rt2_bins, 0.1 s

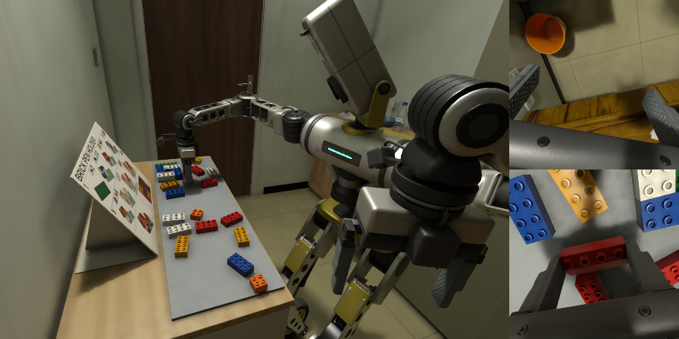R 327 -482 857, 0 0 -100, -25 -97 0, 62. L 400 300 1075, 0 0 -100, -75 66 0, 110. Base. Camera 677 380 1331, -55 -71 -43, -81 59 6

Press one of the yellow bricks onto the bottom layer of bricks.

0 128 128 128 128 128 128 134 128 128 128 128 128 128 0 128 128 128
